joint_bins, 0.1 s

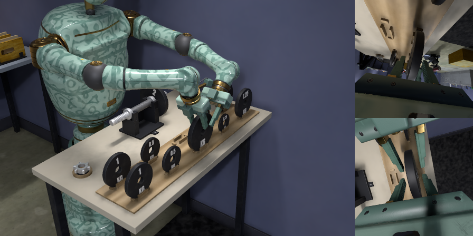R joints 99 14 -91 50 -100 90 -80, 649 -71 112, 2 35 -94, 100 -6 0, 44. L joints 91 4 -84 33 -79 80 82, 652 -27 102, -3 -71 -70, 100 -5 1, 44. Torso joints 274. Base. Camera 1300 -1138 809, -50 72 -48, 83 56 -2

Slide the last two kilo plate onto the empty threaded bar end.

128 128 128 128 128 128 128 102 128 127 128 127 128 129 127 102 128 128 128 128
